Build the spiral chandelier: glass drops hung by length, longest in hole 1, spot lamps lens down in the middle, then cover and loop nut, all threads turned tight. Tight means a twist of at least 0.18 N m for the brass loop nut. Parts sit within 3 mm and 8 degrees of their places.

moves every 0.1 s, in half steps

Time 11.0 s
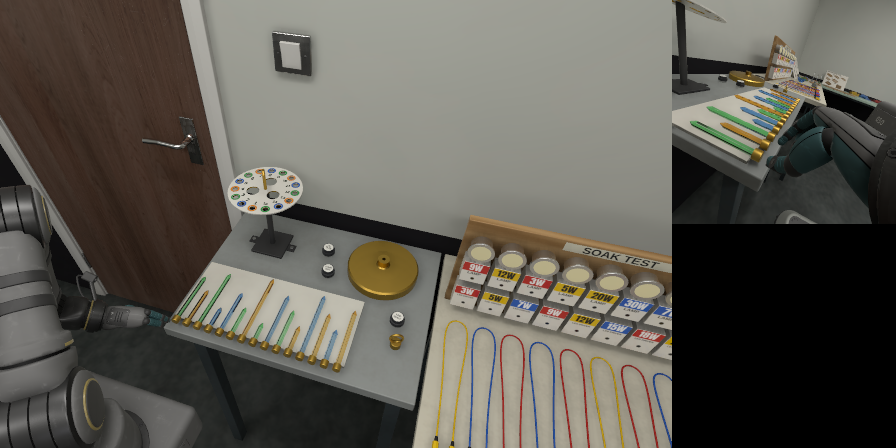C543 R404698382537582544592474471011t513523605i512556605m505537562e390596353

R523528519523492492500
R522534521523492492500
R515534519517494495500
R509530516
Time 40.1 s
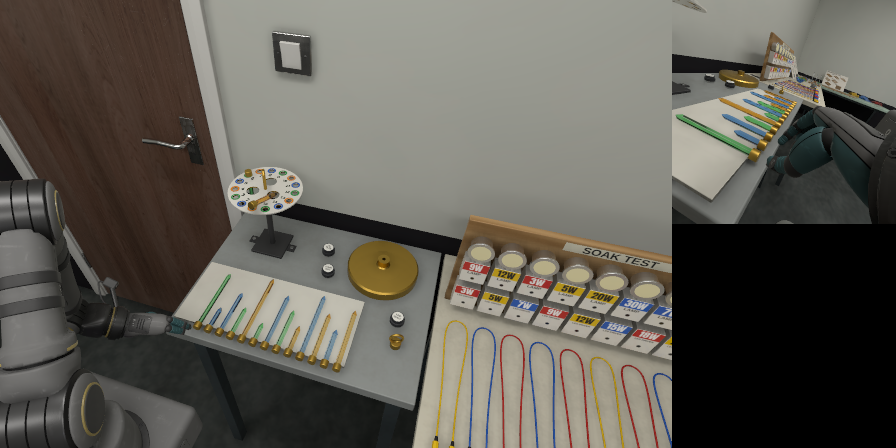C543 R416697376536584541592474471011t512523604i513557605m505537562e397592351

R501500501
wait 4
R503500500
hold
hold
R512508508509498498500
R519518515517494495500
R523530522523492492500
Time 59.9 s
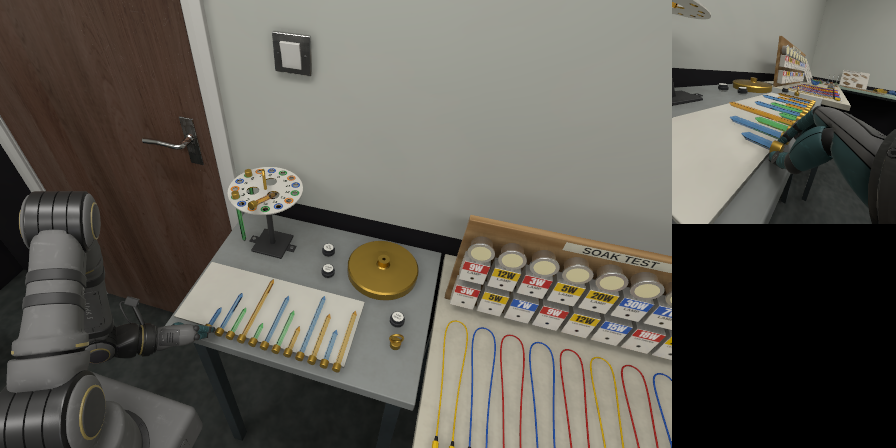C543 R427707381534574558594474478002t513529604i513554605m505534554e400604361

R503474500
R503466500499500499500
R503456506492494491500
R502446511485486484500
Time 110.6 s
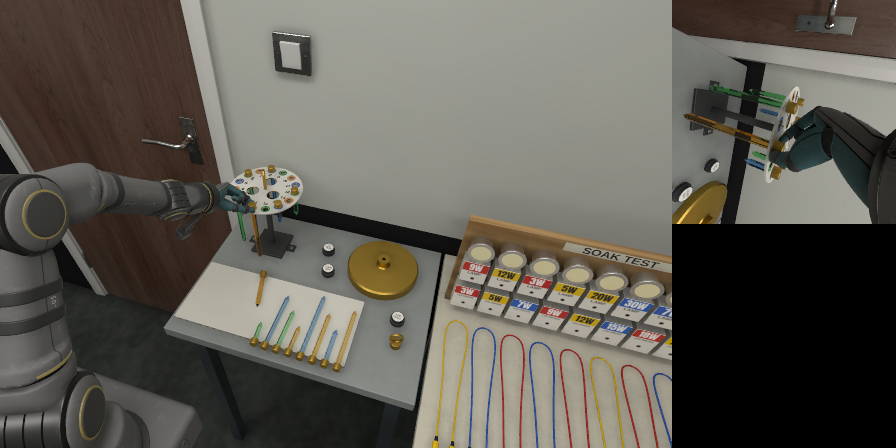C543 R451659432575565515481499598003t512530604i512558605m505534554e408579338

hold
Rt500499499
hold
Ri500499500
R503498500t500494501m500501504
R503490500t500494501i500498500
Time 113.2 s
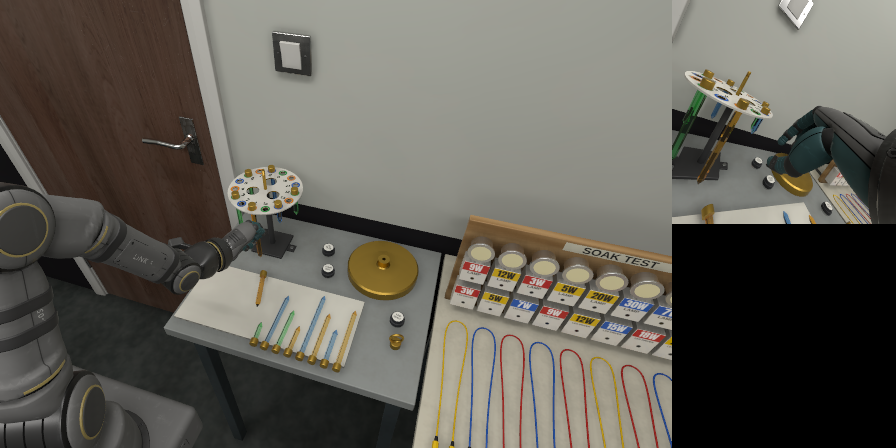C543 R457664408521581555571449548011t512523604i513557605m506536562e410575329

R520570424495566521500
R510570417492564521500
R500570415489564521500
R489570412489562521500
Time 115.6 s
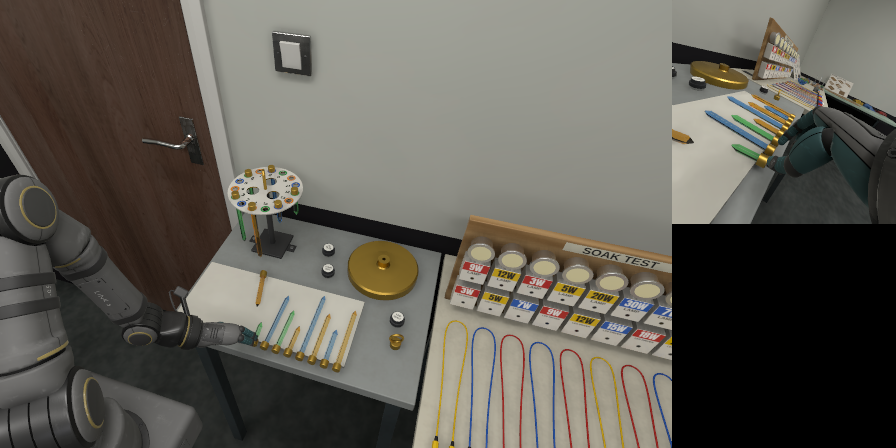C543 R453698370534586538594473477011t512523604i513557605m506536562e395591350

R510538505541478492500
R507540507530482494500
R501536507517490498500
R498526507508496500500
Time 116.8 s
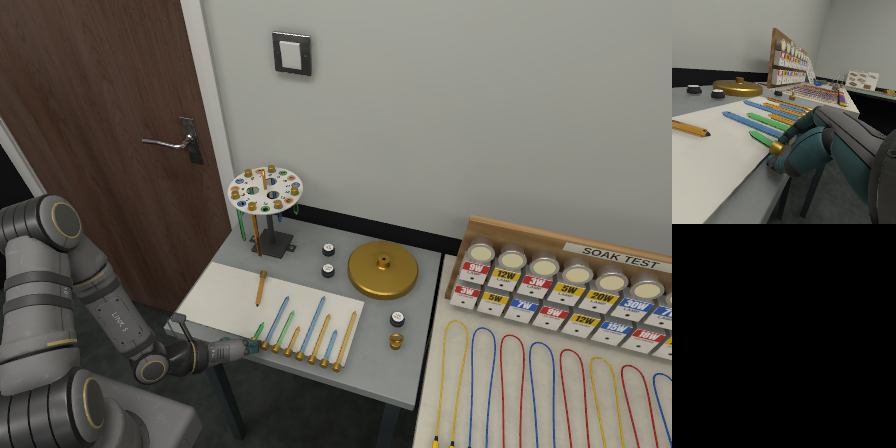C543 R454707372531574560595474482010t513524604i513557605m506536562e391607360

Rt499502501
Rt499503501
Rt499504500
Rt499505500
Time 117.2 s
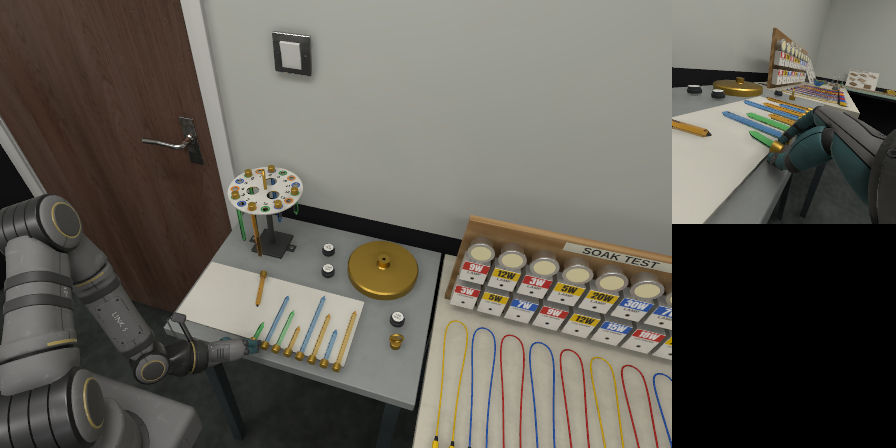C543 R454707372531574560595474482007t513527605i513557605m506536562e391607360

Rt499505500
Rt499501500i500498500
Rt501511496i502487497m500500499
Rt502521490i504476491m500500497
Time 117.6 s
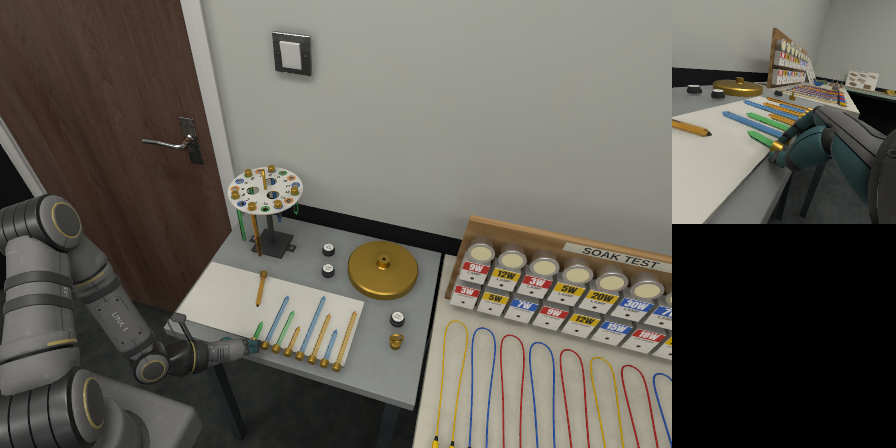C543 R454707372531574559595474482003t513530604i513555605m506536561e391608360

Rt503524488i505475489
Rt502516493i503482493m500500497
Rt501511496i502488496m500500497
hold
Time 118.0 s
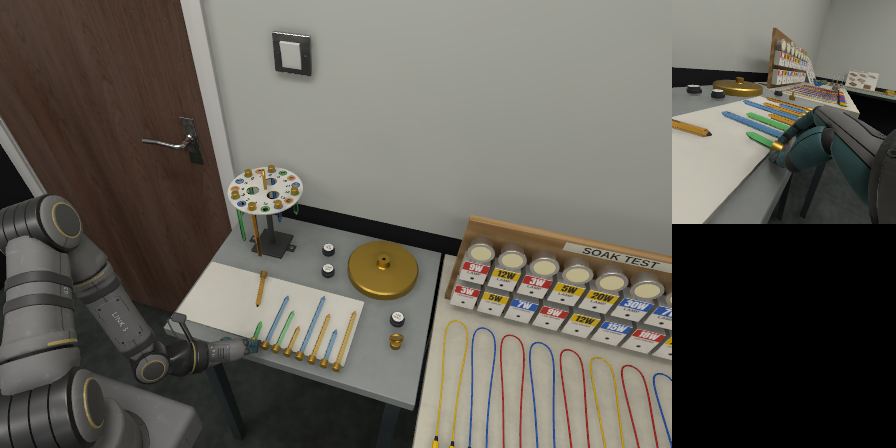C543 R454707372531574559595474482003t513530604i513555605m506537557e391608360

Rm500500497
hold
hold
Rm500500498
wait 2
Rm500501499
R503502500
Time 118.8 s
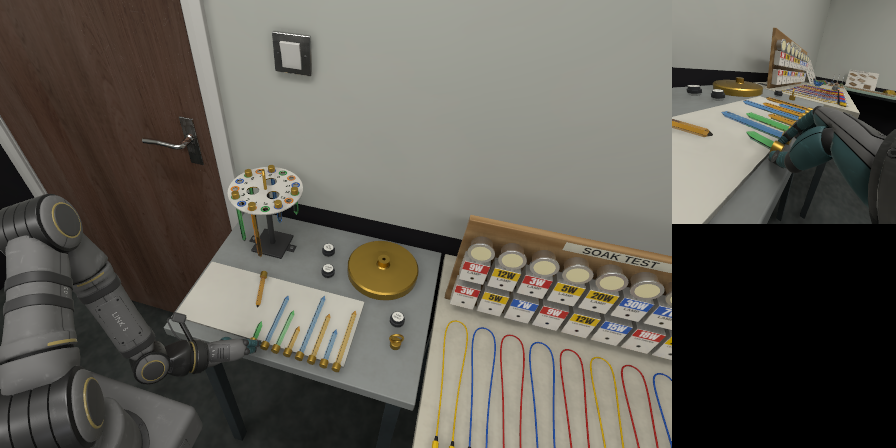C543 R454707372531574559595474482003t513530604i513555605m506537554e391608360

hold
hold
R501500501
Rm499496501
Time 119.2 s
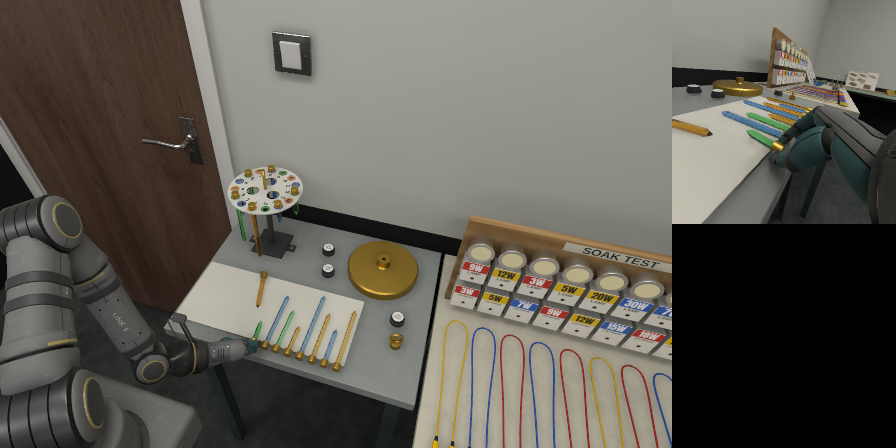C543 R454707372531574559595474482004t513530604i513555605m506538553e391608360

hold
hold
hold
hold
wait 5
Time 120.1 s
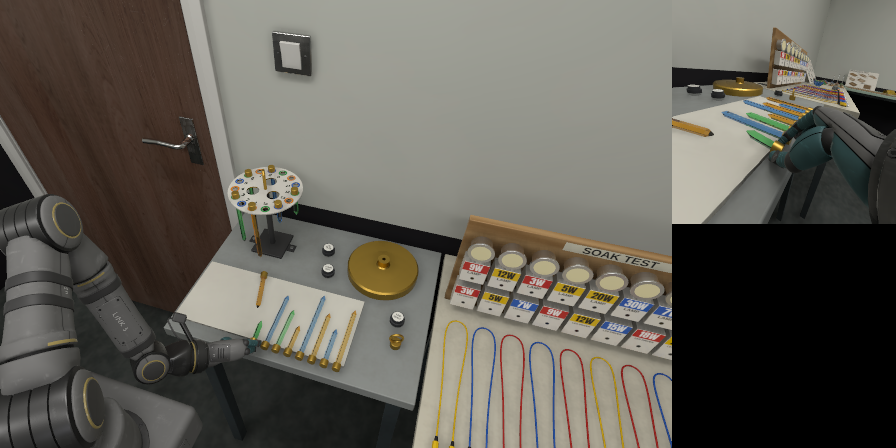C543 R454707373531574559595474482002t513530604i513555605m505534554e391608360

R501494499
R501486499
R501474501
R501466501499500499500
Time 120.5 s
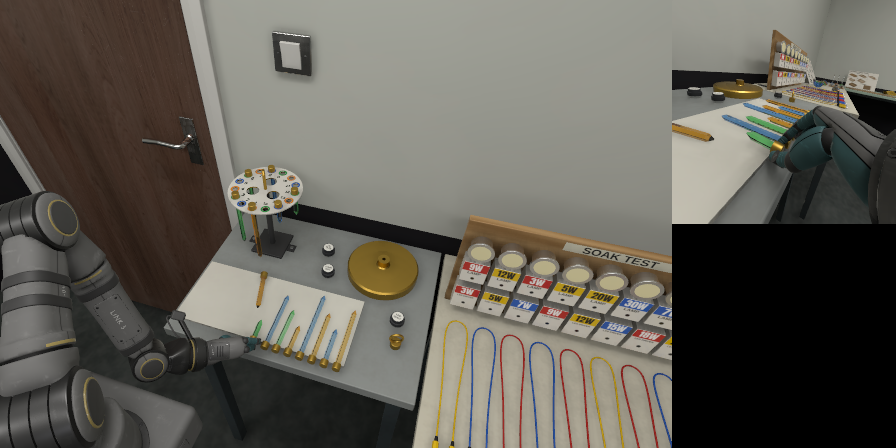C543 R454704373531574559595474482002t513530604i513555605m505534554e391605359

R501464504490498493500
R501464507479494484500
R501460516471490478500
R501452521466488475500
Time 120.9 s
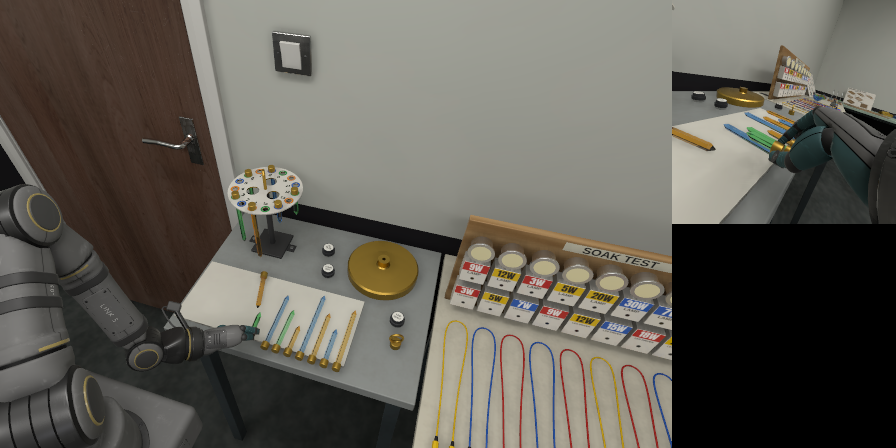C543 R454698374536577553593465488002t513530604i513555605m505534554e390599355

R500438533461484473500
R500426541459478470500
R501416548457472469500
R499412552456468470500
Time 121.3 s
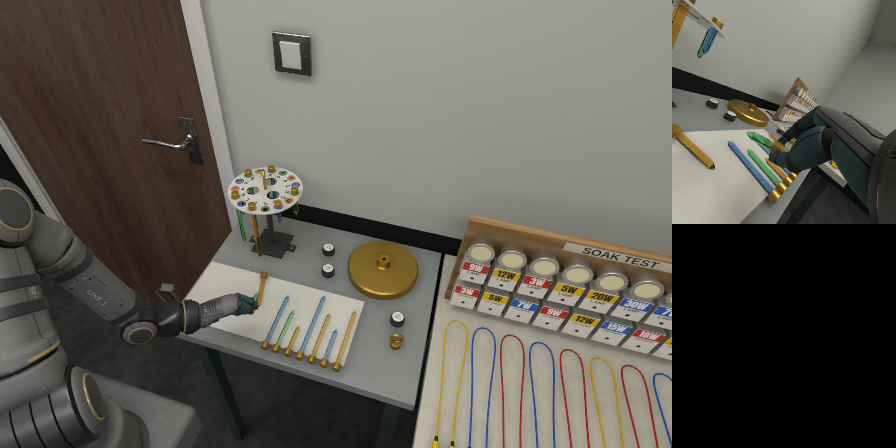C543 R454684381545581536584447514002t513530604i513555605m505534554e390588345

R499410555457466471500
R499410555457464471500
R499412555460462472500
R501414557461462473500
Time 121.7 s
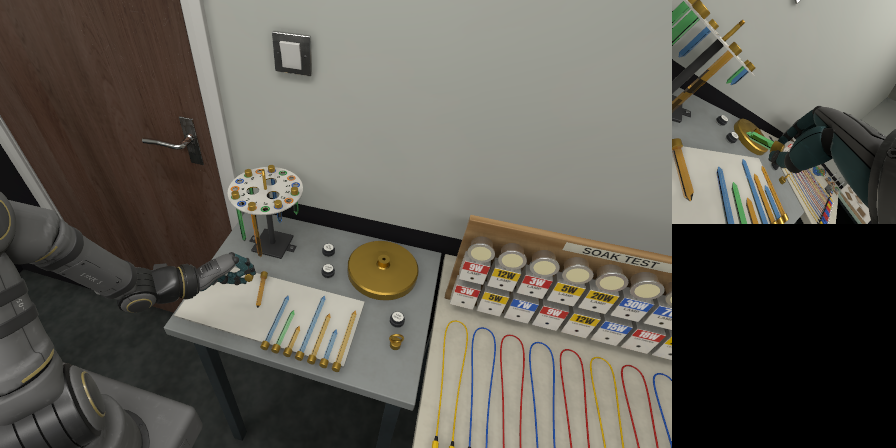C543 R454668390552581526568442545002t513530604i513555605m505534554e397577332

R502416558461460473500
R503420560461458473500
R505424564463456474500
R504428567463456474500
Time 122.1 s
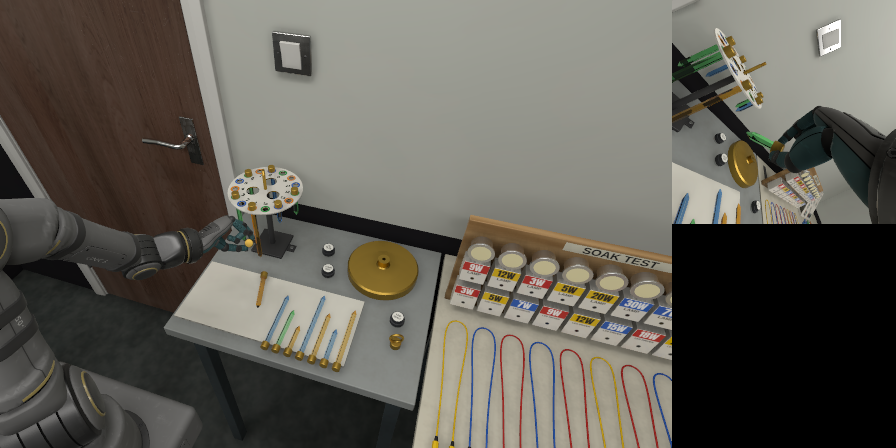C543 R454654401559578522543447573002t513530604i513555605m505534554e405572320

R507434570464456473500
R509440571464456473500
R508448574464456473500
R510454578464454473500
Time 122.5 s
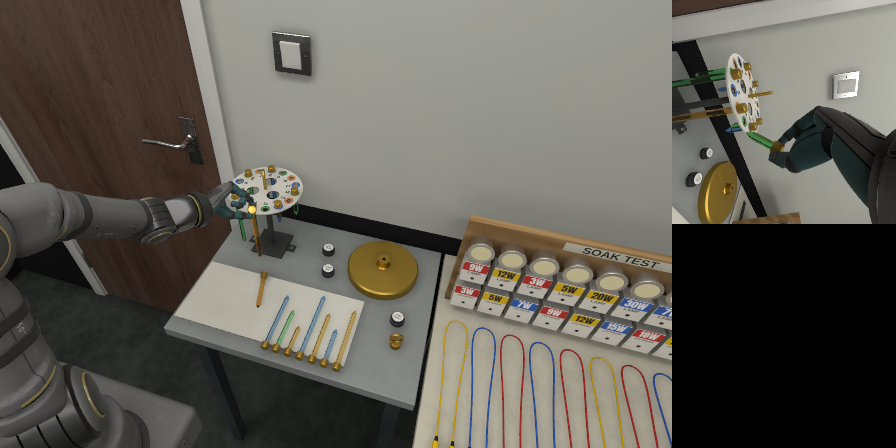C543 R455643414566572521513461591002t513530604i513555605m505534554e408571318

R512466578464454473500
R514476577463454474500
R511492571463456474500
R512504563461458476500
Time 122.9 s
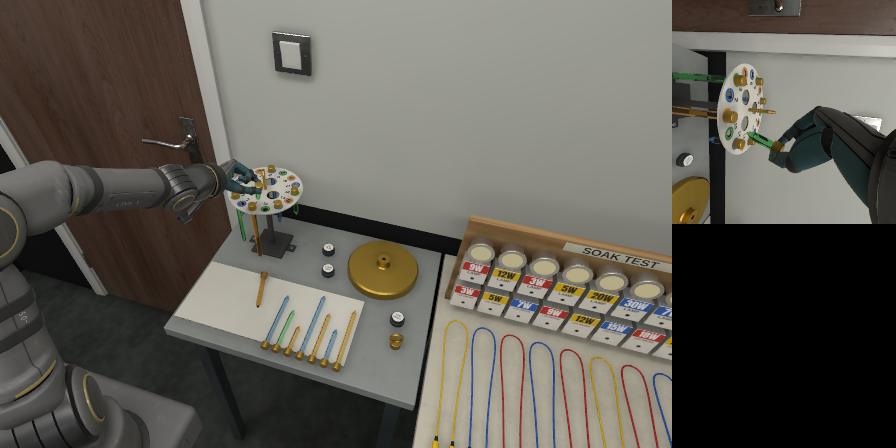C543 R458640428571566524482484597002t513530604i513555605m505534554e405574326

R508514541468466480500
R505516523478476488500
R502512509489488494500
R500508503494494497500
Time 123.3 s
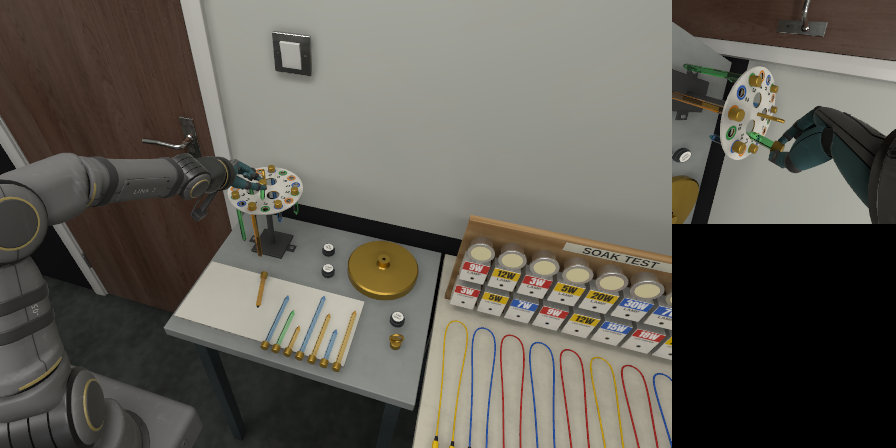C543 R459642432572564525468499595002t513530604i513555605m505534554e407576332

hold
hold
hold
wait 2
R501502499496500493500
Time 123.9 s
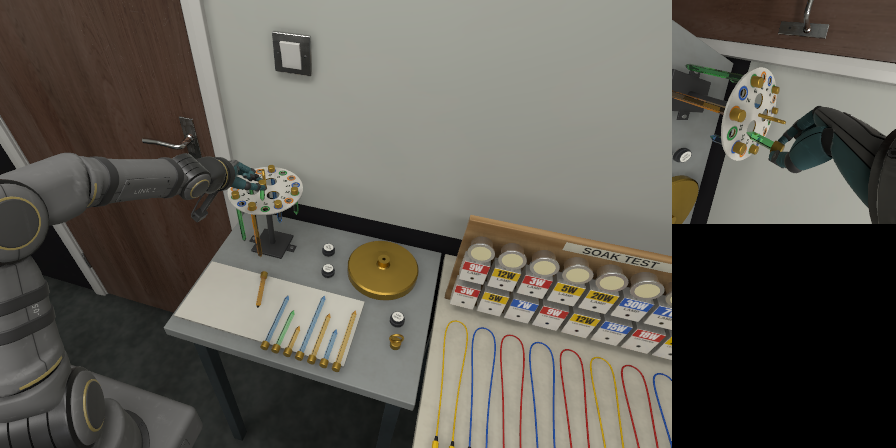C543 R458642432573564525467500594002t513530604i513555605m505534554e407576332

R500504497491500484500
R497508497491500481500
R499512499494500484500
R501518499496500490500
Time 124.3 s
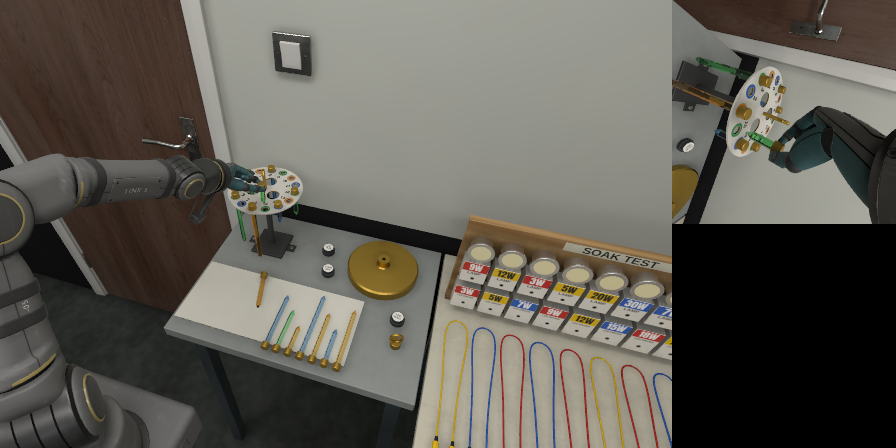C543 R458644432578558523467507594002t513530604i513555605m505534554e400578334

R503522500
R501532499
R501540499
R501548499
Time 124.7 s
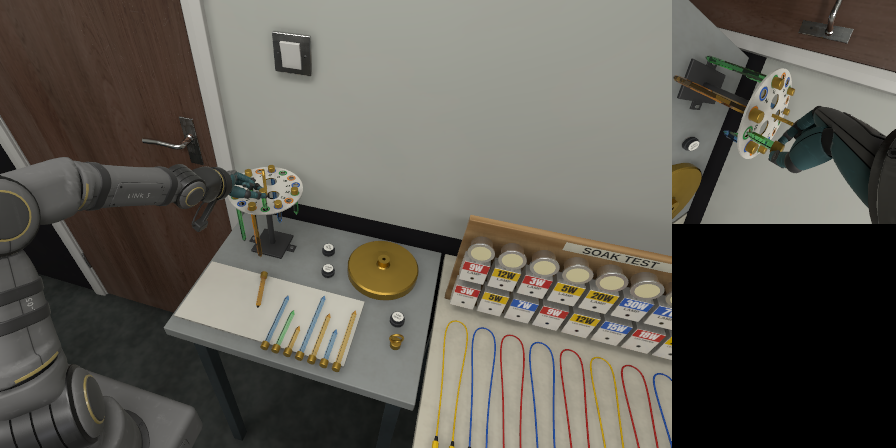C543 R458649432580556522467509594002t513530604i513555605m505534554e401579336

R500552500
R500546500
R503534500
R503518500
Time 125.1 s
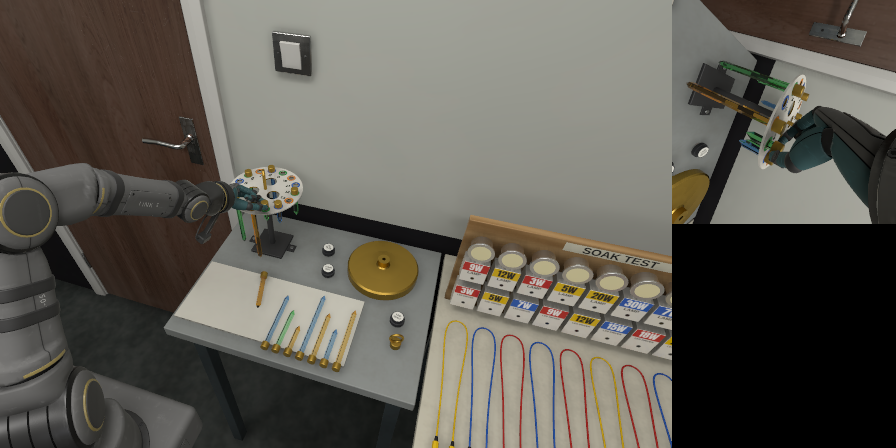C543 R458657432580556522468509594002t513530604i513555605m505534554e404581340

R503508500
R500504500
hold
hold
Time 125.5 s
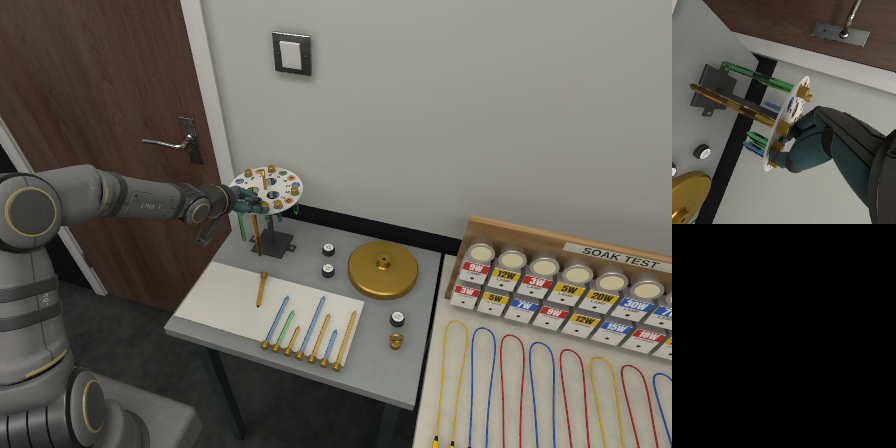C543 R458658432579557522467509594002t513530604i513555605m505534554e405581340

hold
Rt501509497i502491497
Rt500503499i500497499
Rt500499500i500501500
Rt500499500i500501500
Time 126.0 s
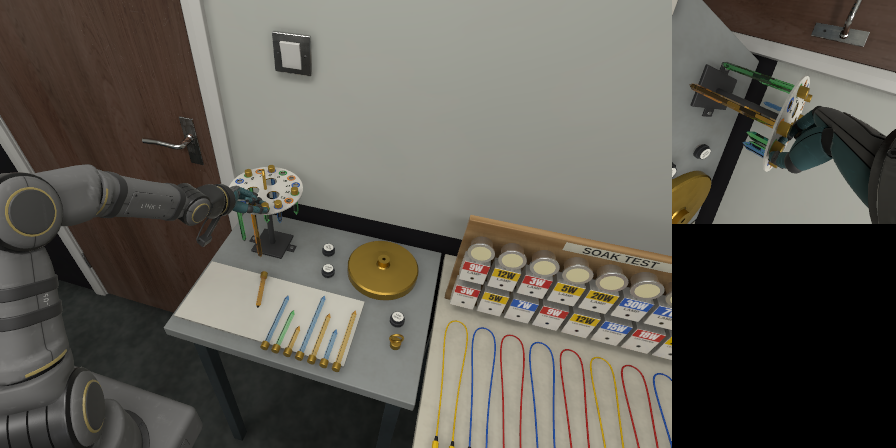C543 R458658432579557522467509594003t513529604i512556605m505534554e405581340

Rt500498500i500501500
Ri500501500
hold
R501500501t500499500
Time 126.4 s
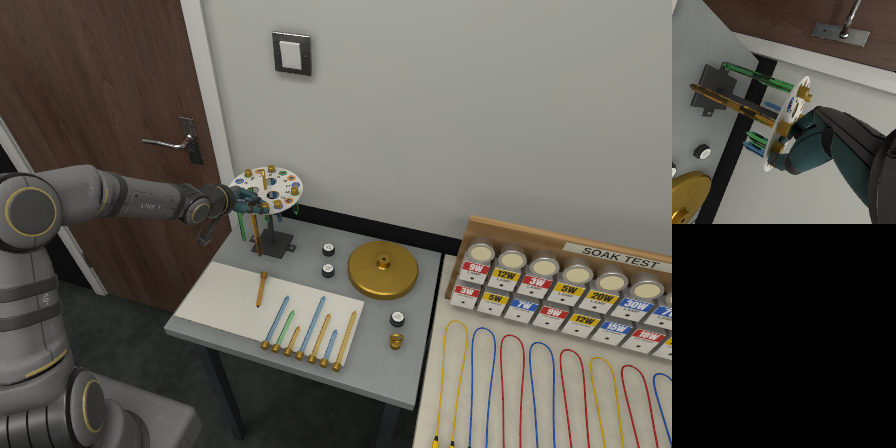C543 R458658432579557522467509594006t513527604i513557605m505534554e405581340

R501500504t500496500i500499500m500501504
R500498506i500498500m500502506
R500494503i500499500m500502506
R500484500t500498500
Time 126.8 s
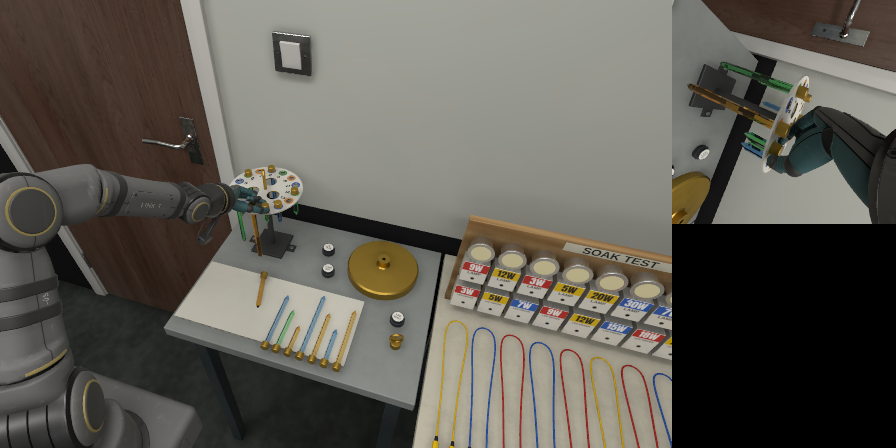C543 R458658432579557522467509594010t513524604i513557605m505535559e404581340

R501474499501502501500m500501503
R503468497510508507500
R506466495519516512500
R510468490526522517500m500501501
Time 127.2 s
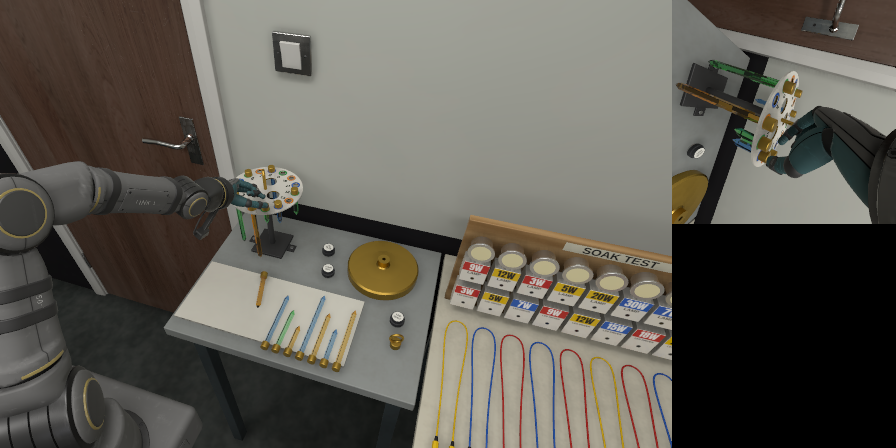C543 R458654432579558522470505595011t513523604i513557605m505536562e403580338

R515472484529526520500
R520478471533534524500
R521488458536540524500
R520506448537546526500
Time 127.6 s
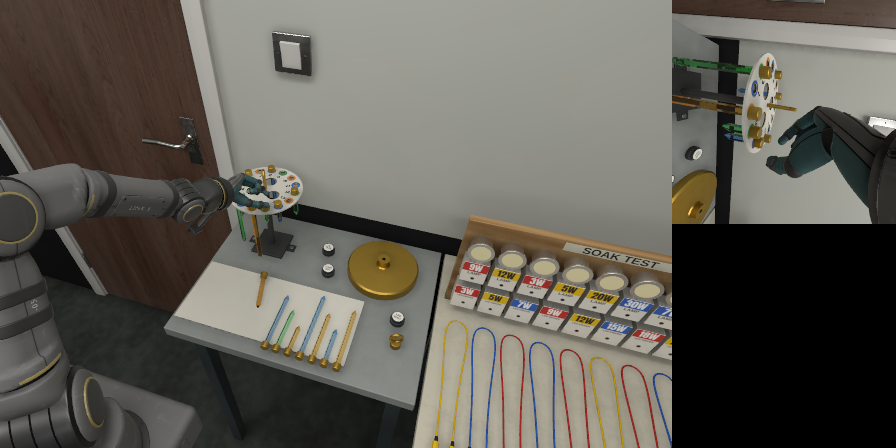C543 R461649427574565519492481598011t513523604i513557605m505536562e404577334

R518524445534550525500
R511542447532552525500
R502558452527552524500
R490570460526552525500
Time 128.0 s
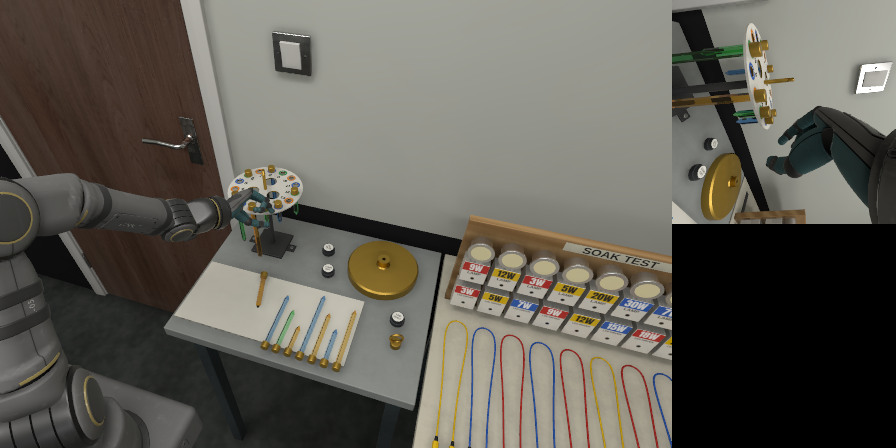C543 R463654419568572512522464591011t513523604i513557605m505536562e402578334

R486578470524552526500
R482580481523552528500
R482580492522552529500
R483576499519552532500
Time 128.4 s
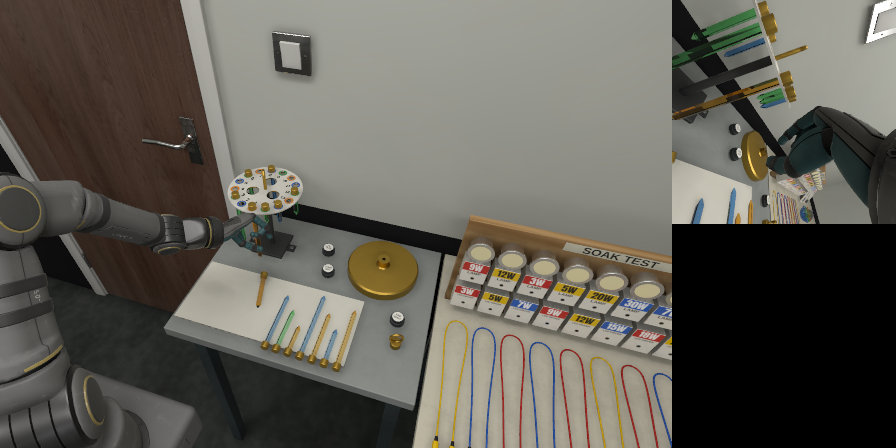C543 R460668413558581503555458572011t513523604i513557605m505536562e397584343

R484572506518552535500
R488564511517552536500
R491558514517552536500
R497550514517552539500
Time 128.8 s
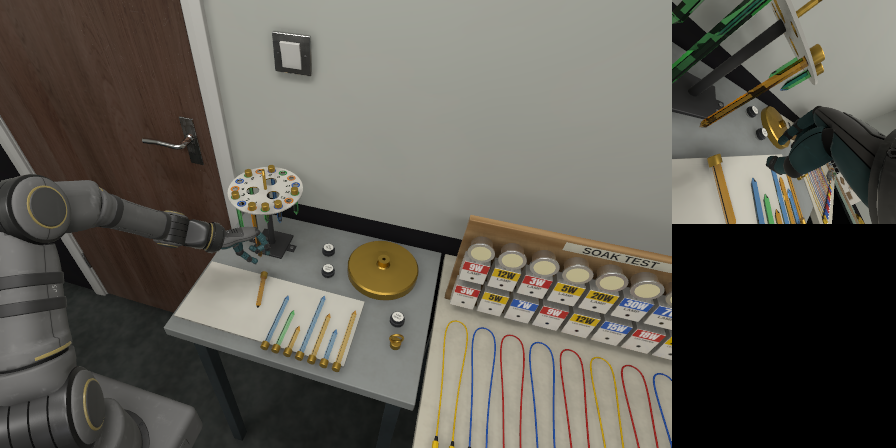C543 R456683415537593497585467541011t513523604i513557605m505536562e399591351

R501544513515552540500
R505538512514550542500
R507534510514548542500
R505524506510538534500
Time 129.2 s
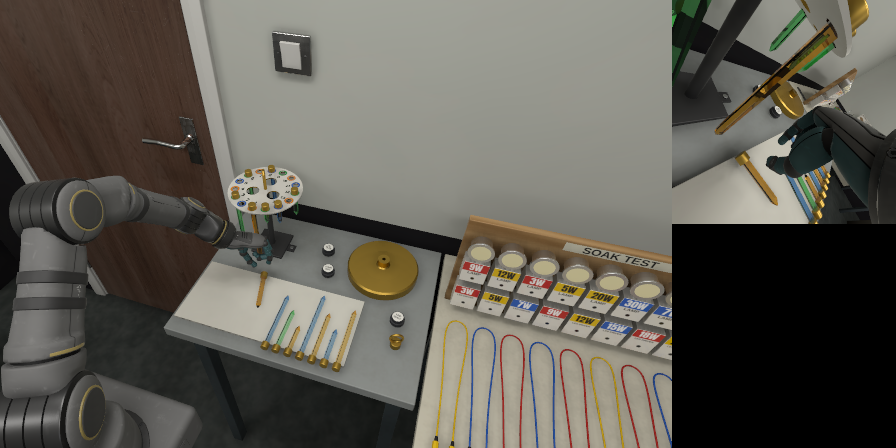C543 R456691417512599497599488510011t513523604i513557605m505536562e408595356

R504514502507526526500
R503508500502514514500
R503504500501506507500
hold
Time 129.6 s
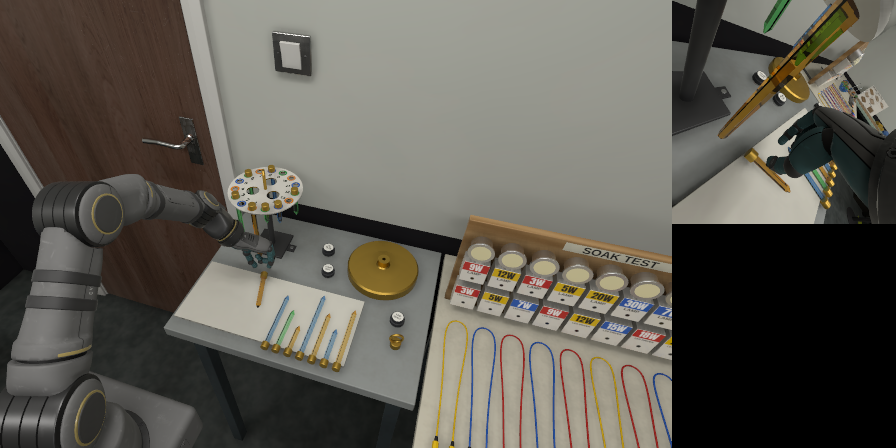C543 R456693417500600500600500497011t513523604i513557605m505536562e412597357

R501498499501500501500
R501498499
hold
hold
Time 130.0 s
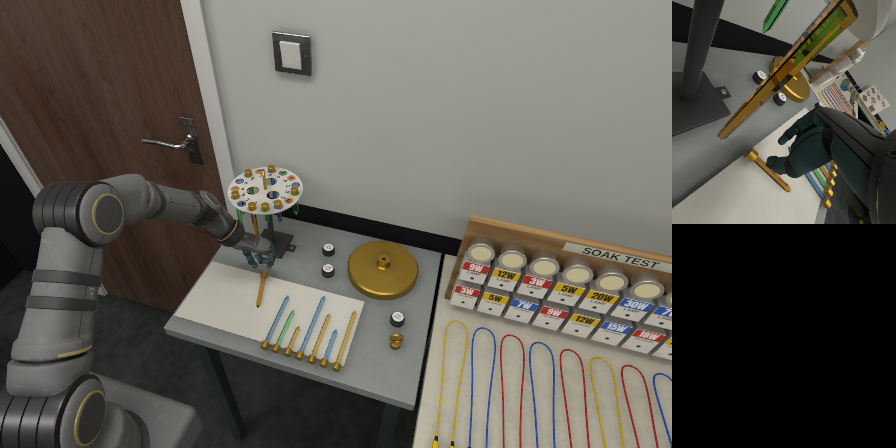C543 R456693417500600500600500497011t513523604i513557605m505536562e413596357

R501514504t500497500i500502500
R500528508
R498544513500502500500
R500548511
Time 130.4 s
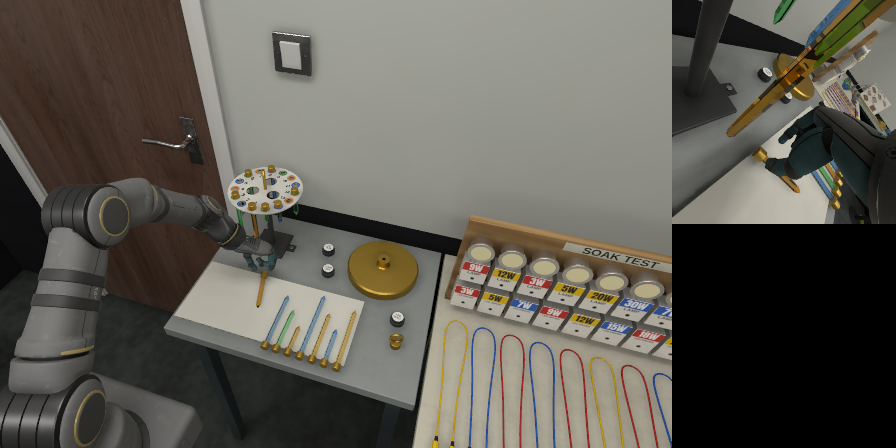C543 R455698419500600500600500496015t513520604i513559605m505537562e413599359

R500544508
R501536504
R500526503
R501518501
